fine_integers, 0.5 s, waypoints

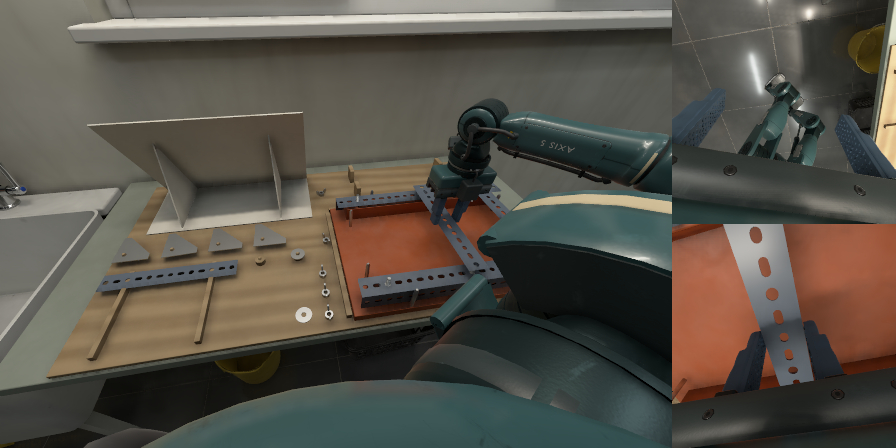R 276 -508 101, 0 1 -100, -50 -87 -1, 39. L 278 366 289, 1 0 -100, 62 -78 1, 110. Base. Head -39 43. Camera 94 -52 479, 57 -46 -68, -63 -78 0
27558,-50839,10119,-30300,8061,1,3922,27819,36581,28932,29627,10332,113,11000,0,0,0,-6798,7503

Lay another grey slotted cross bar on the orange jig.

27534,-50945,9710,-30307,8061,10,0,27815,36582,28921,29626,10332,109,11000,22,-14,0,-6804,7503
